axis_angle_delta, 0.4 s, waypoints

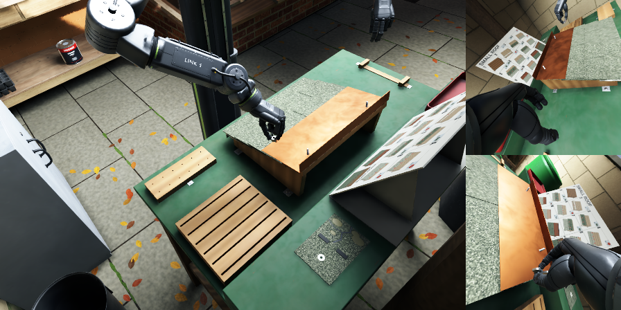R 489 -229 998, 22 -13 -97, 74 67 8, 3, tips 13 28 104, 13 51 105, 5 37 56, -8 35 50, -18 34 45. L 409 337 1038, 0 0 -100, -71 70 0, 45, tips 12 -10 105, 20 -68 105, 5 -68 105, -8 -34 55, -17 -33 50. Base. Camera 899 -661 1625, -53 37 -76, 64 76 -8

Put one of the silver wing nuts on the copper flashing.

right position: 6.7 5.5 0.7; rotation: 0.12 -0.63 -0.77 8.0; gripper: 0.0; thumb: 0.0 0.9 -0.3; index: 0.2 -1.0 -0.4; middle: 0.0 0.1 -0.3; ring: -0.1 0.1 -0.3; little: 0.0 0.1 -0.1
left position: 0.0 0.0 0.0; gripper: 4.5; thumb: 0.0 -0.1 0.0; index: 0.0 0.1 0.0; middle: 0.0 0.0 0.0; ring: 0.0 0.0 0.0; little: 0.0 0.0 0.0
base: 0.0 0.0 0.0
